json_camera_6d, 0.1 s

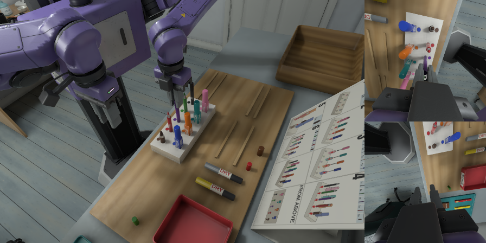R -175 -7 541, 7 67 74, 86 34 -39, 25. L -19 -62 689, 8 67 74, -86 -34 39, 12. Base. Camera 610, -7 -66 -74
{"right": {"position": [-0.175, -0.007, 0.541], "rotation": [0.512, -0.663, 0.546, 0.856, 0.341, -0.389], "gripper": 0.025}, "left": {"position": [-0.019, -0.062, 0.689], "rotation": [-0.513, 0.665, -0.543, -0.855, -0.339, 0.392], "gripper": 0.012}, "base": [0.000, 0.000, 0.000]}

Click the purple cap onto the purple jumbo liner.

{"right": {"position": [-0.176, -0.007, 0.541], "rotation": [0.512, -0.662, 0.547, 0.856, 0.340, -0.390], "gripper": 0.025}, "left": {"position": [-0.020, -0.067, 0.683], "rotation": [-0.513, 0.665, -0.543, -0.855, -0.339, 0.392], "gripper": 0.000}, "base": [0.000, 0.000, 0.000]}
